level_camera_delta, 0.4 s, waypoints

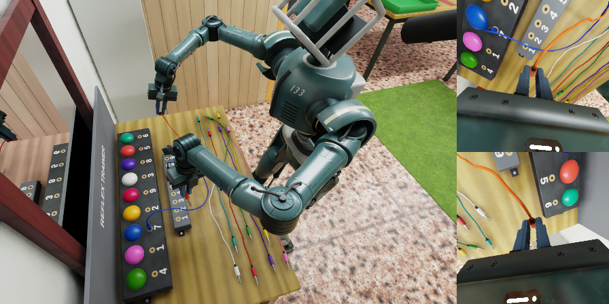R -275 738 848, -25 97 -7, -94 -26 -24, 12. L -125 739 452, -11 99 -8, 81 13 57, 12. Base. Camera 930, 2 76 65, 100 -2 0

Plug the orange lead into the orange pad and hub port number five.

R424499442457526489488 L427497577535486525488 B500500500
